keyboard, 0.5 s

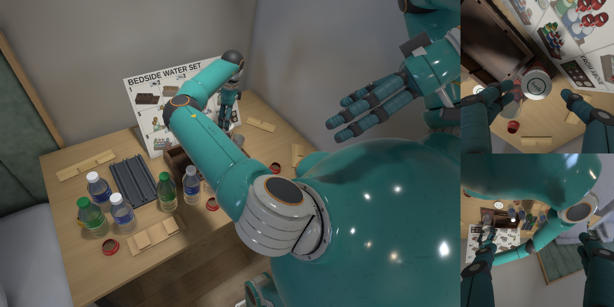R 208 250 325, -62 78 9, -46 -28 -84, 126, tips 0 -75 146, 12 74 147, -12 74 147. L 43 643 747, 0 100 0, 21 0 98, 75, tips 0 47 145, 12 -45 147, -12 -46 147. Base. Camera 775, 6 75 66, 100 -9 0

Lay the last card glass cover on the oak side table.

L> f21 x2 middle 0 1 0
